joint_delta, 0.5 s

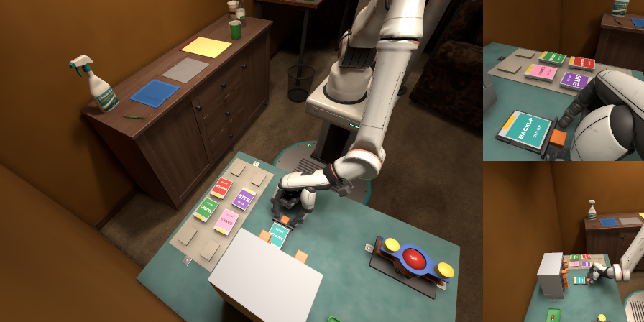R joints -25 33 120 116 -53 21, 627 76 17, 50 6 -86, 11 -99 0, 20, tips 22 37 177, 21 96 178, 9 62 106, -14 57 94, -30 55 84. Torso joints 522. Base. Camera 939 200 719, -46 -43 -78, -61 79 -7

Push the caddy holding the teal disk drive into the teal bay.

R500502499501498500480t499510500i501488500m500500500r500500500l500500500 B500500500
